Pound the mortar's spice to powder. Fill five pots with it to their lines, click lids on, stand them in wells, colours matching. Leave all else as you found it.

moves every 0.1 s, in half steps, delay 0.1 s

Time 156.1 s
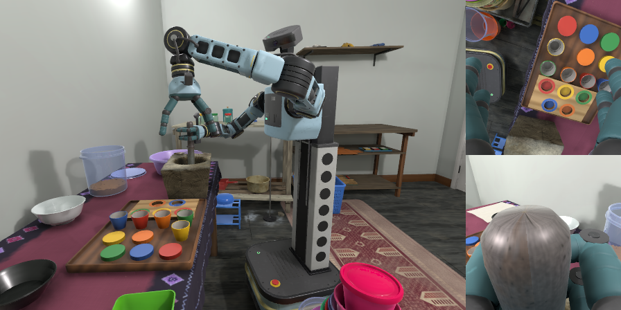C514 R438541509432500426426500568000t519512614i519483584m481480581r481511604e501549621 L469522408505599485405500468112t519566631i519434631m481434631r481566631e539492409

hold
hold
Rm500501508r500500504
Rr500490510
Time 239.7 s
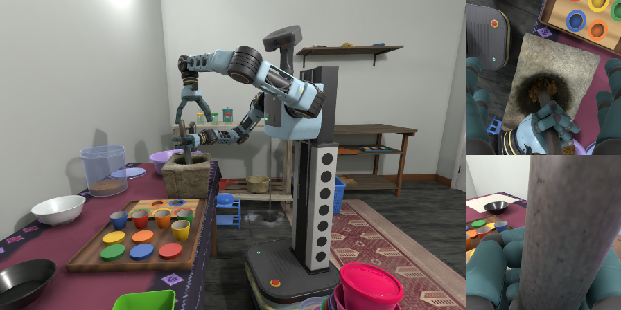C514 R431544512432502426426500568000t519512614i519483584m481479581r481510605e505554619 L459523492508598480407500464112t519566631i519434631m481434631r481566631e510478449

R509572462i500494500m500498505e512536458
R520416464i500495501e446464488
R529432466i500494499m500499506e458474495
R531580467r500509488e542546459
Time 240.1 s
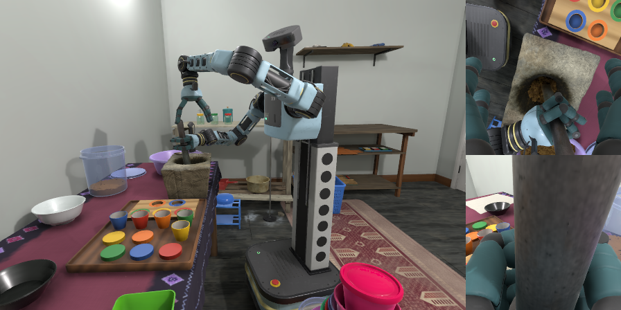C514 R432544506432502427427500568000t519512614i519483584m481480581r481510605e503556614 L459523492508598480407500464112t519566631i519434631m481434631r481566631e510478449

R538574475i500494500e537540478
R544404488i500495501m500498505e458464507
R537320497i500494499r500508488e416420525
R527346500502498499500m500498505e426430519
